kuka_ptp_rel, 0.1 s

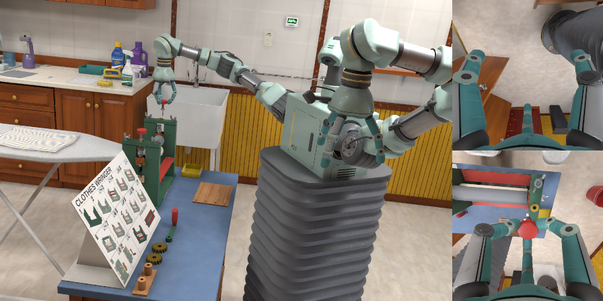R joints 137 71 -129 59 -127 129 -99, 404 -655 370, 0 1 -100, -80 -60 -1, 31, tips 0 -22 146, 20 12 146, -22 12 146. L joints 14 130 13 108 -87 125 -112, 271 407 529, 0 0 -100, 0 -100 0, 142, tips 0 82 147, 71 -41 147, -71 -41 147. Torso joints 426. Base. Camera 860 1124 840, -37 -86 -35, -93 37 9

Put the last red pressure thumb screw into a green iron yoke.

R: PTP_REL {A1 -0.97, A2 0.21, A3 0.44, A4 -0.54, A5 0.42, A6 -0.59, A7 -0.67}
R: GRIP(16.4)
L: PTP_REL {A1 0.02, A2 0.07, A3 0.00, A4 -0.08, A5 0.01, A6 0.08, A7 -0.11}
